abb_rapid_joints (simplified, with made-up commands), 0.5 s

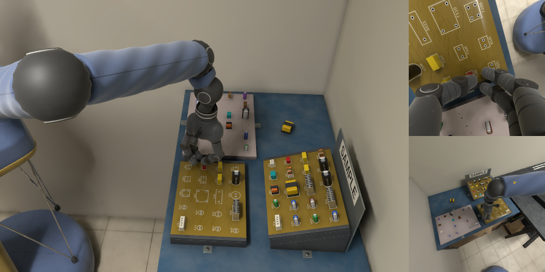R joints 14 122 -26 120 -65 26 9, 439 -675 49, -2 7 -100, -25 97 8, 5, tips 0 -11 173, 15 17 179, -15 16 178. Torso joints 548. Base. Camera -195 -1270 928, 55 50 -67, 68 -73 0
MoveAbsJ [13.7,122.0,-26.1,119.9,-64.9,26.0,9.1], v10, fine, tool0;
g_MoveTo 5.3;
Set_thumb [0.0,-10.9,172.9];
Set_index [15.2,17.4,178.5];
Set_middle [-15.2,16.3,178.0];
Set_torso [548.0];
Set_base [0.0,0.0,0.0];

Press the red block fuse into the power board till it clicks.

MoveAbsJ [12.9,120.7,-27.1,119.1,-64.3,24.7,8.5], v30, fine, tool0;
g_MoveTo 22.0;
Set_thumb [0.0,-28.9,180.0];
Set_index [15.2,17.5,178.5];
Set_middle [-15.2,16.7,178.2];
Set_torso [546.6];
